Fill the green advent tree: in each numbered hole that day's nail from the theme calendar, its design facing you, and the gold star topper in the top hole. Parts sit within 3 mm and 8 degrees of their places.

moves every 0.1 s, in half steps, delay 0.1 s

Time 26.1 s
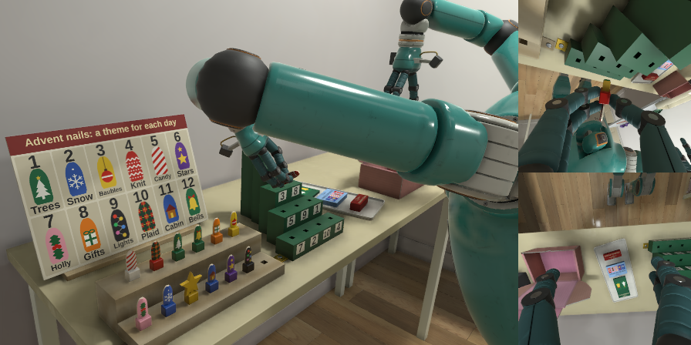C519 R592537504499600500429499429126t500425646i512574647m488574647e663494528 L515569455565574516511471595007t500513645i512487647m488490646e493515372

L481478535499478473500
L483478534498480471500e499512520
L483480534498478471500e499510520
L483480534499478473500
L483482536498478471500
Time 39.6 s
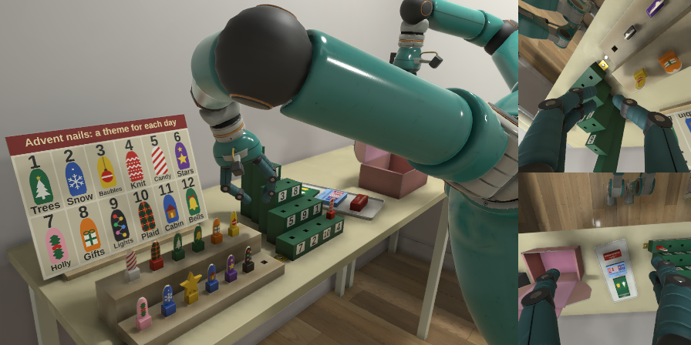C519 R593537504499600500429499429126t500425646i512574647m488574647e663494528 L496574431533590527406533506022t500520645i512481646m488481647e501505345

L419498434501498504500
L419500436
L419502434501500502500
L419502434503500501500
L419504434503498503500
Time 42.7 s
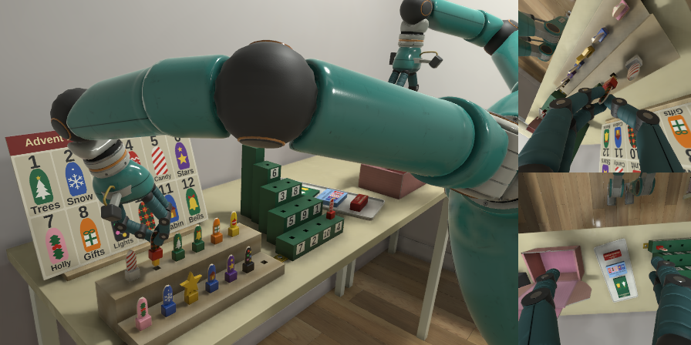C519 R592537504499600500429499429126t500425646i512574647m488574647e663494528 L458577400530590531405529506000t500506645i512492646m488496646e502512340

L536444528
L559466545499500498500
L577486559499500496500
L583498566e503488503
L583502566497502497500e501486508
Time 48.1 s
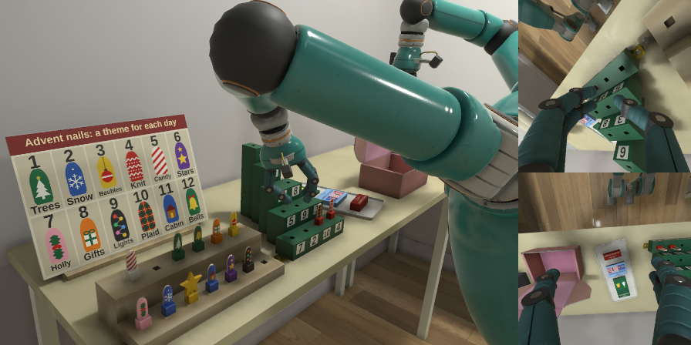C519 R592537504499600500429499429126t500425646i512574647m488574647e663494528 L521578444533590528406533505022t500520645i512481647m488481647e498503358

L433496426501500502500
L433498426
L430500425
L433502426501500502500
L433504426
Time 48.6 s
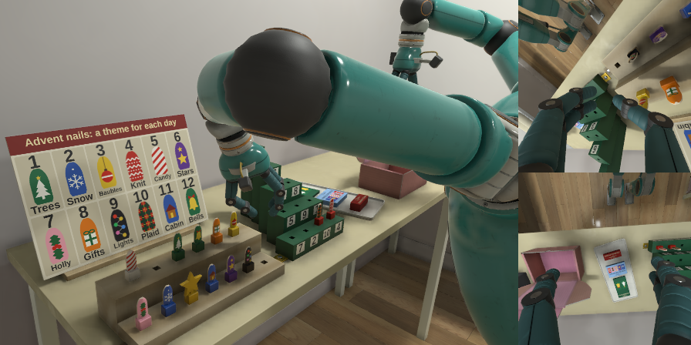C519 R592537504499600500429499429126t500425646i512574647m488574647e663494528 L502577423532590529406532505022t500520645i512481647m488481647e504509337

L433506426
L431508427501500502500
L431510427
L431512427
L431514427499500503500
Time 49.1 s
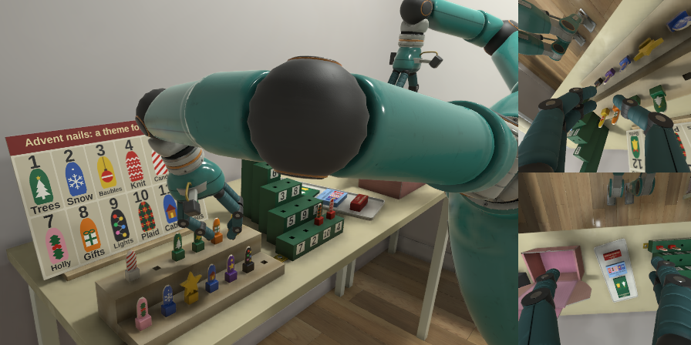C519 R593537504499600500429499429126t500425646i512574647m488574647e663494528 L483579403531590530405531506022t500520645i512481647m488481647e510514326

L434520428501500504500
L437526431
L454530449
L469532467
L484520485
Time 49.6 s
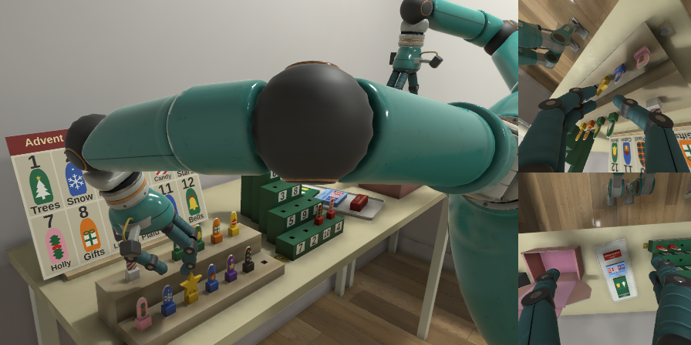C519 R592537504499600500429499429126t500425646i512574647m488574647e663494528 L467587385530590531405530506022t500520645i512481647m488481647e510515326

hold
hold
hold
L500512500t500497501i500504500m500504500
L498524501t500496501i500505500m500505500
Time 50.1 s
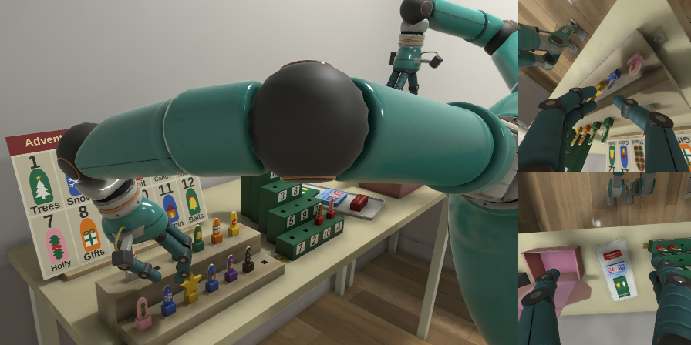C519 R593537504499600500429499429126t500425646i512574647m488574647e663494528 L466588384530591530405529506022t500520645i512481647m488481647e510515326

L498528501m500505500
L500526500t500495500i500505500m500505500
L501520502t500494500i500505500m500505500
L501514502t500494500i500505500m500505500
Lt500494500i500505500m500505500
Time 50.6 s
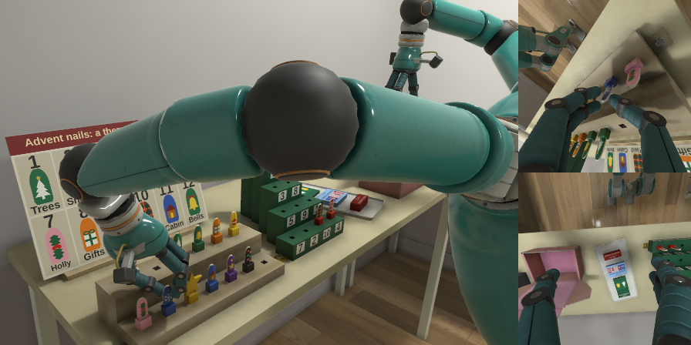C519 R592537504499600500429499429126t500425646i512574647m488574647e663494528 L466594384530591530405529506008t500513646i512488647m488488647e508515328

Lt500494500i500505500m500505500
Lt500494500i500505500m500505500
L500500500t500498499i500501499m500501499
Lt500496498i500504499m500503499
Lt500493496i500506497m500504498
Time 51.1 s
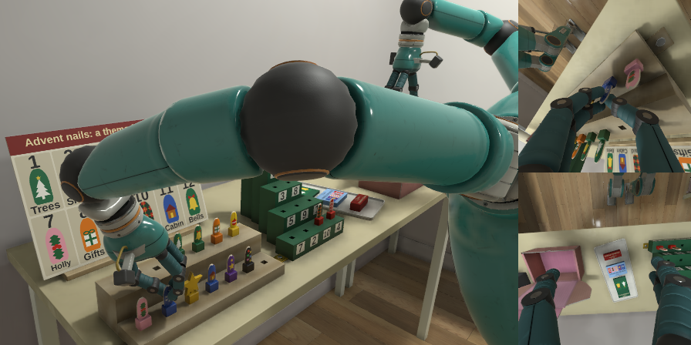C519 R592537504499600500429499429126t500425646i512574647m488574647e663494528 L466595384530591530405529506000t500507646i512492647m488494646e508515328

L500498500t500492496i500507497m500505498
L500488500i500507497
L500472500i500507497m500504498
L500450500
L503430503
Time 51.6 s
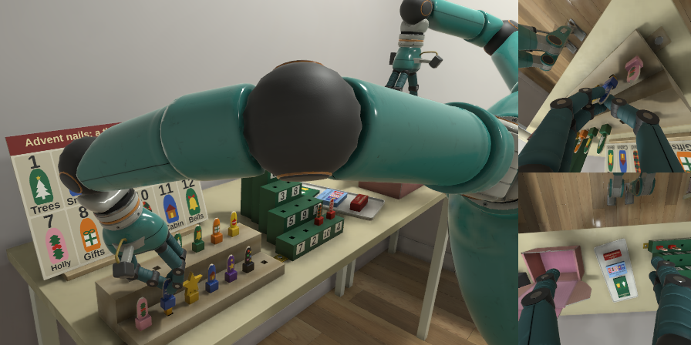C519 R592537504499600500429499429126t500425646i512574647m488574647e663494528 L466590384530591530405529506000t500506645i512493646m488497645e509515327

L521426522
L541432543497500499500
L556452561497500497500
L567472574497500497500
L572486580497502497500
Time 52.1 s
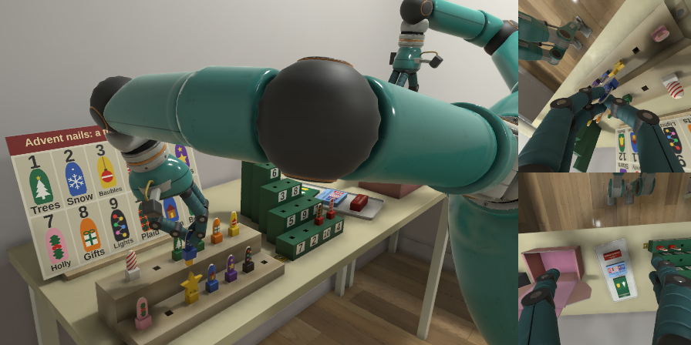C519 R593537504500600500429499429126t500425646i512574647m488574647e663494528 L478573397531591529405530505000t500506645i512493646m488497645e511514325

L572494580499502496500
L574500580499500496500
L574504580498500494500
L571508579e475484549
L571512579499500496500e475480554
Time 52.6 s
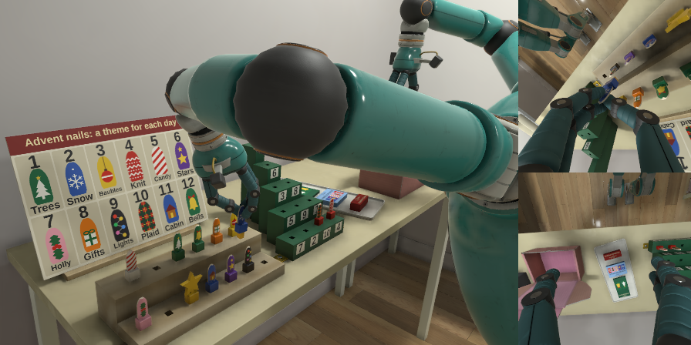C519 R593537504500600500429500429126t500425646i512574647m488574647e663494528 L496573417534590526406534505000t500506645i512493646m488497645e506512332

L571512579497500497500e475478560
L573516578
L571518579499500496500
L570522577499500496500
L570526575499502496500
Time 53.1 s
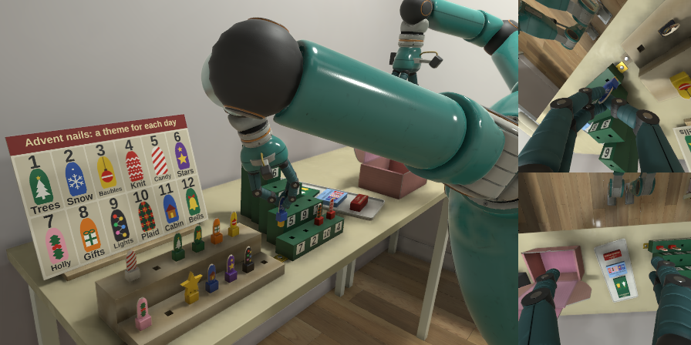C519 R593537504500600500429500429126t500425646i512574647m488574647e663494528 L516578439537590523407537504000t500506645i512493646m488497645e499507350

L565528572t500494498i500508497e488488590
L550532556499500498500e492492573
L532532535
L514520516
hold
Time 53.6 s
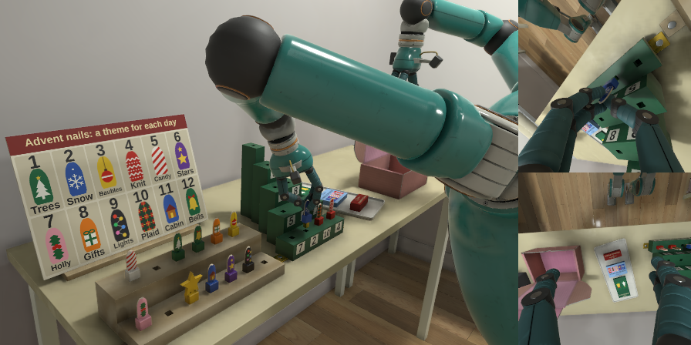C519 R593537505500600500429499429126t500425646i512574647m488574647e663494528 L530586454538590522408538505000t500506645i512493647m488497645e496506371

hold
L500500500
hold
L500502500503496501500
L499504498503494503500
L499504498503496503500
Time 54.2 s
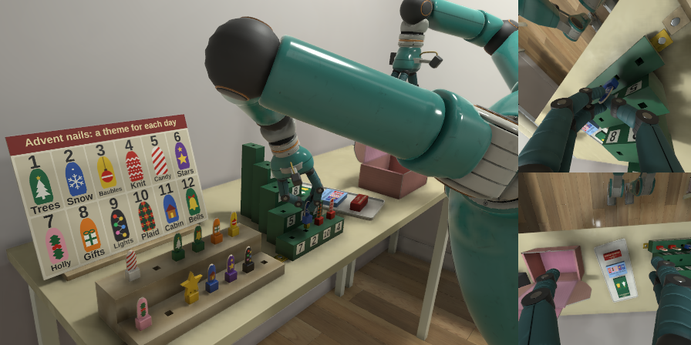C519 R592537505499600500429499429126t500425646i512574647m488574647e663494528 L530587454538590523408538504000t500506645i512493647m488497645e495506372

L500504500
L500506500
L500510500
L500512500
L500514500
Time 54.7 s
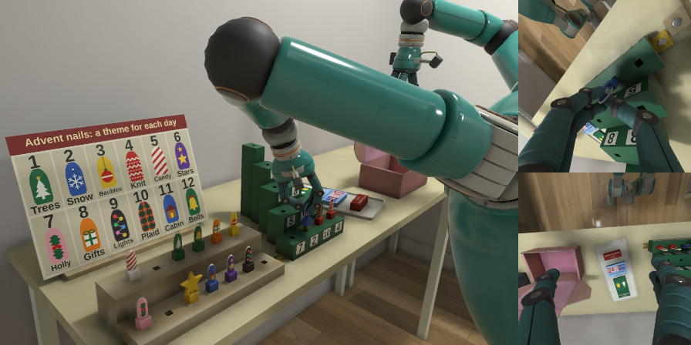C519 R592537504499600500429499429126t500425646i512574647m488574647e663494528 L530588454536590525407537502000t500506645i512493647m488497645e495506372

L500516500
L500514500
L500508500
hold
Li500509496
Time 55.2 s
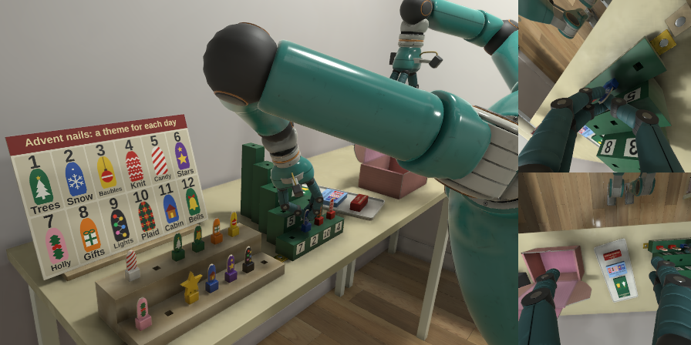C519 R592537504499600500429499429126t500425646i512574647m488574647e663494528 L530592454536590525407537502000t500506645i512493646m488497645e495507372

hold
Lt500496498i500507497m500503499
L500500500t500498499i500502499m500501499
L500498500t500501500i500499500m500499500
Lt500502500i500498500m500498500
Lt500503500i500497500m500496500
Lt500505500i500496500m500495500
L500496500t500514500i500488500m500488501
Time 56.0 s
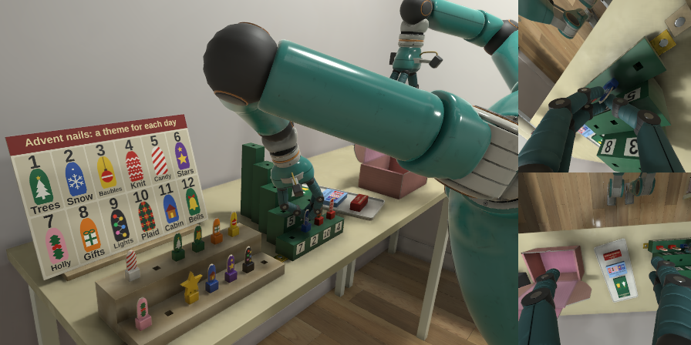C519 R592537504499600500429499429126t500425646i512574647m488574647e663494528 L530591454536590525407537502000t500508645i512490647m488494645e495507372

L500486500t500512500i500491500m500488501
L497474499
L488462490t500506501m500495501
L473454473
L454460451t500500501
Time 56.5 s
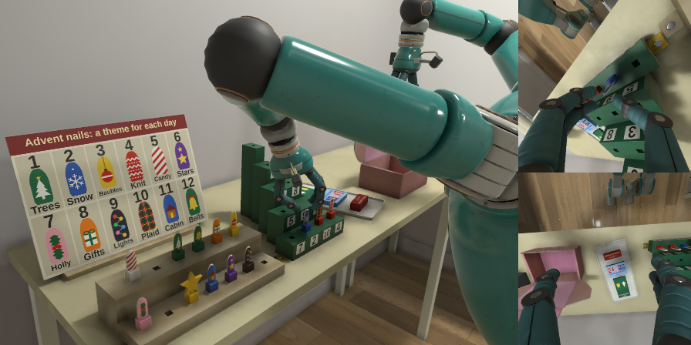C519 R592537505499600500429499429126t500425646i512574647m488574647e663494528 L528585452536590525407536502022t500521645i512481647m488482646e496506369

L436474430501500502500t500499500m500499500
L431488421503500501500
L429494421503500501500
L426498420501502504500
L426500420
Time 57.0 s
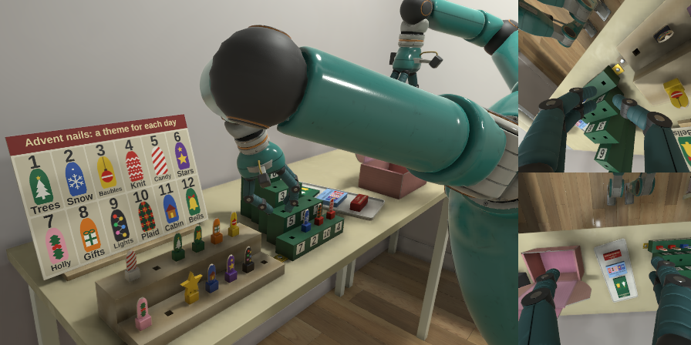C519 R592537504499600500429499429126t500425646i512574647m488574647e663494528 L510579433535590527406535503022t500520646i512481647m488481646e500509346

L426502420501500502500
L426504420501500502500
L426506420501500502500
L427506422501500504500
L427508422
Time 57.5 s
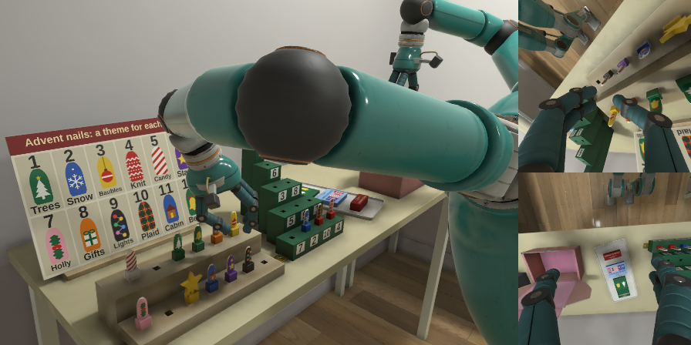C519 R592537504499600500429499429126t500425646i512574647m488574647e663494528 L490580410533590529406533504022t500520646i512481647m488481646e507513331

L429508421501502502500
L429512421501502502500
L427514422501500504500
L427516422
L430518425501500502500
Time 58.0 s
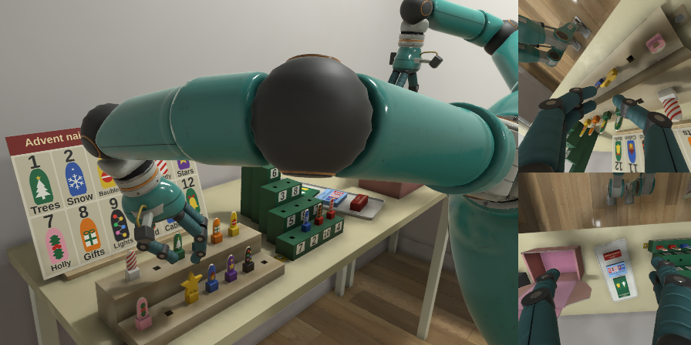C519 R593537504499600500429499429126t500425646i512574647m488574647e663494528 L468583386531590530405531505022t500520646i512481647m488481646e510514326

L443522438501500502500
L458522456
L479514478
L494506494
hold
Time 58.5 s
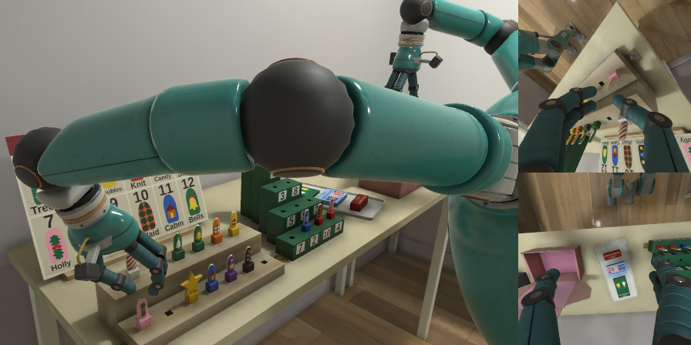C519 R592537504499600500429499429126t500425646i512574647m488574647e663494528 L459588376530590531405530505022t500520646i512481647m488481646e508515329

hold
L501510502t500496500i500505500m500504500
L498522501t500495500
L498528501t500495500i500505500m500505500
L498528501t500495500i500506500m500505500
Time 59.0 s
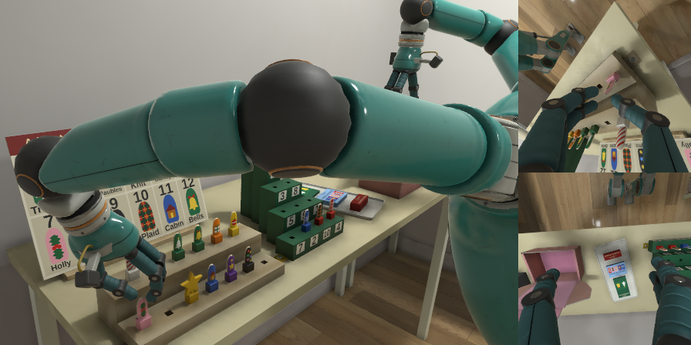C519 R592537504499600500429499429126t500425646i512574647m488574647e663494528 L458591376530591530405530505015t500517646i512485647m488484646e507515329

L500522500501500502500t500495500i500505500m500505500
L500514500t500495500i500506500m500505500
Lt500495500i500506500m500505500
Lt500495500i500506500m500505500
Lt500495500i500505500m500505500
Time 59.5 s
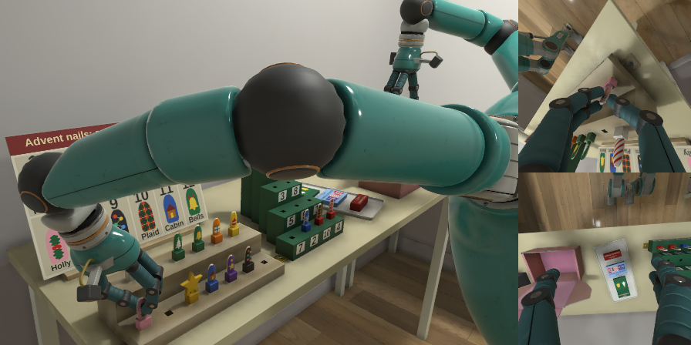C519 R592537504499600500429499429126t500425646i512574647m488574647e663494528 L458595376529591530404529505002t500510646i512492647m488490647e506516330

Lt500498500i500501500m500505500
Lt500497498i500504498m500501499
L500502500t500495497i500506497m500502498
L500500500
L500488500t500494498i500507497m500502499
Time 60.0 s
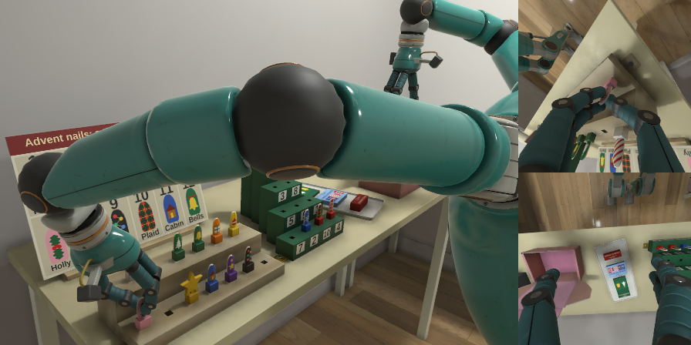C519 R592537504499600500429499429126t500425646i512574647m488574647e663494528 L458595376529591530404529505000t500507645i512493647m488495645e506516330

L501472502
L504452505
L510436511t500495498
L531434531499500498500
L551440554
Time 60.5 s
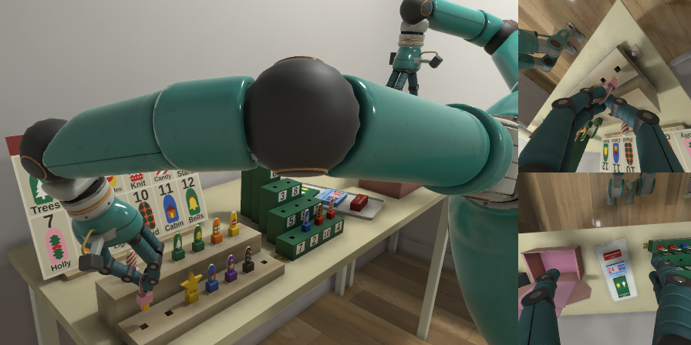C519 R592537504500600500429499429126t500425646i512574647m488574647e663494528 L460583378529591530404529505000t500507645i512493647m488496645e508515328

L563452569497502497500
L567466574
L568476577499500496500
L570482577499500496500
L570488577
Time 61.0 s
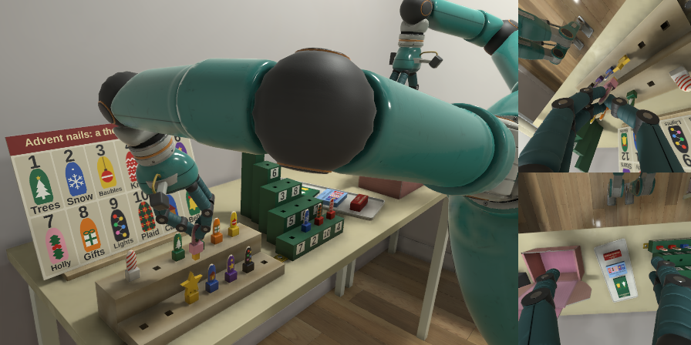C519 R592537504500600500429499429126t500425646i512574647m488574647e663494528 L478573398531591528405531505000t500507645i512493647m488496645e511513326

L571492579499500496500
L571496579
L571500579499502496500
L571504579e476492545
L574508580499500498500
